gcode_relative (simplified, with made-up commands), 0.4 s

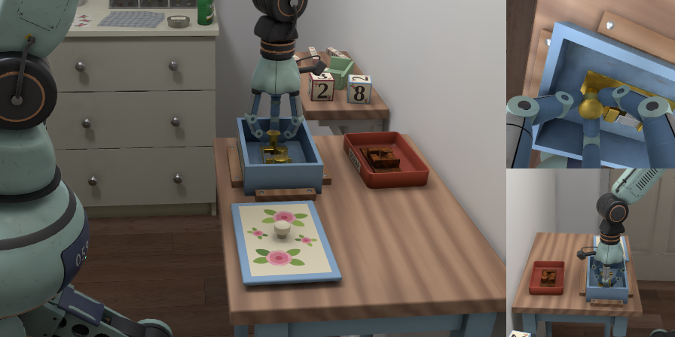R 366 167 45, 0 0 -100, -3 -100 0, 20, tips 0 -17 146, 15 8 146, -16 11 146. Base. Camera 346 -911 541, -1 88 -47, 100 3 2

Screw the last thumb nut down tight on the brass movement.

G91 G1 X0.2 Y0.1 Z-0.5 A0.1 B-0.2 C-42.9 S20.1
M100 (thumb) 0.0 -14.3 5.9
M100 (index) 19.4 10.3 10.3
M100 (middle) -17.9 11.9 9.5
